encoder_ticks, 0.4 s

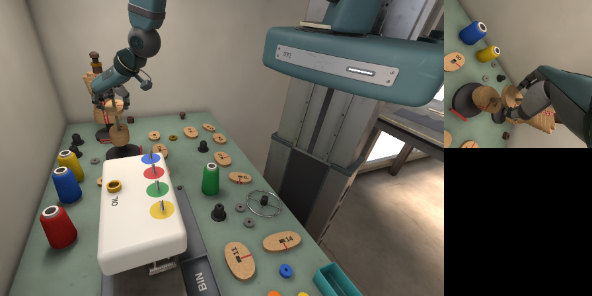R joints 58 53 114 -30 -39, 339 -464 190, -21 -37 -90, 89 -46 -2, 32, tips 15 14 125, 15 77 125, 6 45 65. Torso joints 867. Base. Camera 564 206 478, -61 -57 -54, -71 70 7
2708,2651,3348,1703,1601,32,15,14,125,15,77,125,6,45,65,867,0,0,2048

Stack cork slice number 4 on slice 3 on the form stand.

2708,2780,3276,1644,1601,16,16,21,124,16,71,125,6,45,65,867,0,0,2048
